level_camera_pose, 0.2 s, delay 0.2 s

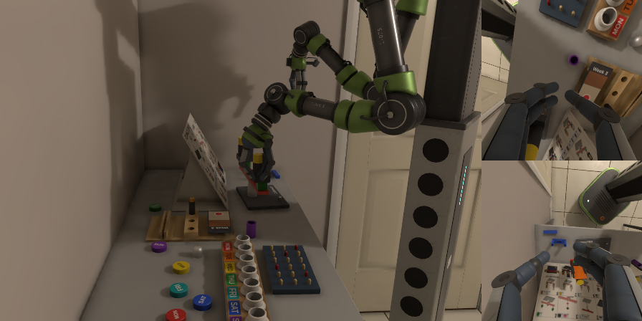R 224 211 1691, 0 100 0, 24 0 -97, 35, tips 0 -27 145, 12 25 146, -12 26 147. L 57 399 1213, 3 100 0, -95 3 -32, 9, tips 0 13 145, 12 -13 146, -12 -13 146. Base. Camera 578, 1 28 96, 100 -2 0
R556553673500600500524500403035t500500500i500500500m500500500 L514600553503600500405503468009t500500500i500500500m500500500 B500500500

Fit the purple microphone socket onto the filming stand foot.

Ri500499500 L511619541500600500407500463009i500501500m500501501
